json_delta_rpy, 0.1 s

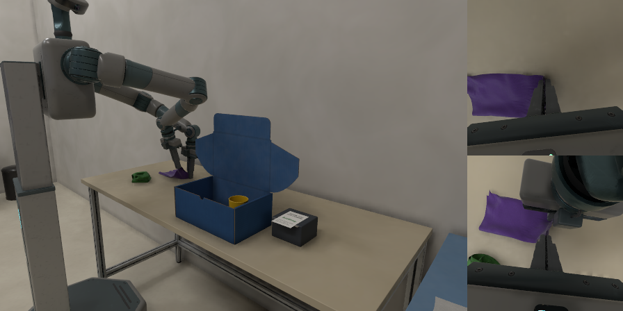R 558 28 85, 27 4 -96, 13 -99 0, 2. L 628 22 15, -7 4 -100, 13 -99 -5, 4. Base. Camera -223 -1454 528, 60 76 -23, 78 -62 0

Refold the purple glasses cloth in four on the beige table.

{"right": {"grip": 0.02}, "left": {"position": {"x": -0.2, "y": 1.0, "z": 0.2}, "rotation": {"roll": 0.1, "pitch": -0.3, "yaw": 0.0}}}
